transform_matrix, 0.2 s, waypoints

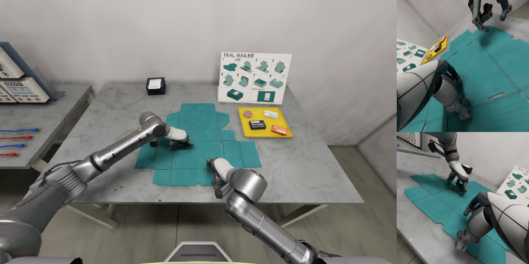R 421 -50 46, 6 28 -96, 95 27 14, 27, tips 15 21 122, 16 81 124, 6 47 80, -11 44 72. L 586 86 6, 1 -1 -100, -17 99 -1, 27, tips 15 -21 122, 17 -81 123, 6 -47 80, -11 -44 71. Base. Head 0 49. Camera 126 0 670, 66 0 -75, 0 -100 0
right matrix: -0.302 0.951 0.062 0.421 0.921 0.274 0.277 -0.050 0.246 0.140 -0.959 0.046; gripper: 0.027; thumb: 0.015 0.021 0.122; index: 0.016 0.081 0.124; middle: 0.006 0.047 0.080; ring: -0.011 0.044 0.072
left matrix: -0.985 -0.172 0.009 0.586 -0.172 0.985 -0.009 0.086 -0.007 -0.011 -1.000 0.006; gripper: 0.027; thumb: 0.015 -0.021 0.122; index: 0.017 -0.081 0.123; middle: 0.006 -0.047 0.080; ring: -0.011 -0.044 0.071
base: 0.000 0.000 0.000
head: 0.000 0.856

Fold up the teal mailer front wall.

right matrix: -0.300 0.952 0.055 0.414 0.920 0.273 0.280 -0.051 0.251 0.135 -0.958 0.008; gripper: 0.026; middle: 0.006 0.046 0.080
left matrix: -0.984 -0.178 0.000 0.585 -0.178 0.984 -0.004 0.087 0.000 -0.004 -1.000 -0.009; gripper: 0.029; thumb: 0.015 -0.022 0.124; index: 0.016 -0.086 0.126; ring: -0.011 -0.044 0.072
head: 0.002 0.856
